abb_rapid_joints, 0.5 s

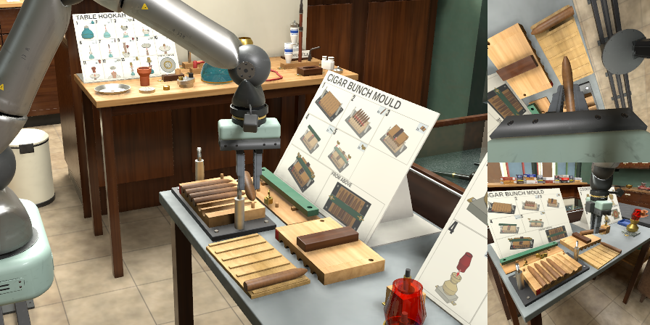R joints 0 23 -29 100 12 59 74, 500 -191 147, 0 0 -100, -96 29 0, 17. Torso joints 435. Camera 42 -1221 612, 37 86 -35, 92 -40 0
MoveAbsJ [-0.1,23.2,-28.7,100.5,12.4,59.4,74.0], vmax, fine, tool0;
g_MoveTo 17.3;
Set_torso [434.9];

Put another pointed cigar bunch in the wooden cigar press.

MoveAbsJ [-0.1,19.6,-17.4,103.6,7.0,57.8,37.6], vmax, fine, tool0;
g_MoveTo 11.5;
